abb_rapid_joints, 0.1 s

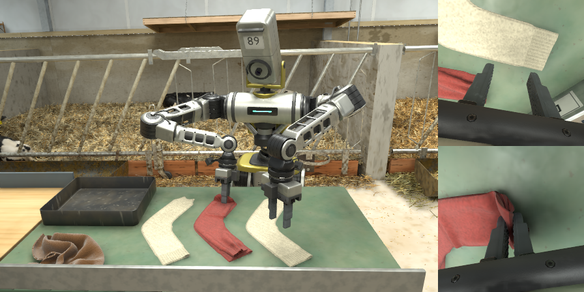R joints 86 35 -108 134 -119 82 22, 311 -102 835, 22 -3 -97, -97 13 -22, 8. L joints 109 15 -126 67 -60 71 -3, 552 121 923, 0 0 -100, 68 73 0, 47. Torso joints 373. Base. Camera 1376 198 1406, -91 -27 -31, -28 96 -3
T_ROB_R: MoveAbsJ [86.1,34.5,-108.0,134.3,-118.9,82.4,21.9], vmax, fine, tool0;
T_ROB_R: g_MoveTo 8.4;
T_ROB_L: MoveAbsJ [109.3,15.4,-125.8,66.6,-59.5,71.5,-2.6], vmax, fine, tool0;
T_ROB_L: g_MoveTo 46.8;
Set_torso [373.3];
Set_base [0.0,0.0,0.0];

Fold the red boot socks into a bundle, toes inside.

T_ROB_R: MoveAbsJ [85.9,34.5,-108.2,134.0,-119.4,82.2,21.9], vmax, fine, tool0;
T_ROB_R: g_MoveTo 8.6;
T_ROB_L: MoveAbsJ [109.2,15.3,-125.8,66.3,-59.5,71.6,-2.7], vmax, fine, tool0;
Set_base [-0.2,0.0,0.0];
